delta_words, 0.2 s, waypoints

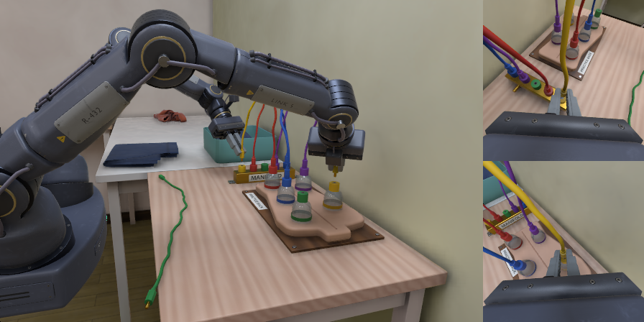R 223 222 762, 24 70 67, 94 0 -34, 11. L -1 261 1047, 46 70 -54, -76 0 -65, 11. Base. Camera 363, 0 27 96, 100 -1 0

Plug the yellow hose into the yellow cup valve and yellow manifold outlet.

R right 0 close 11 L close 11 B500500500
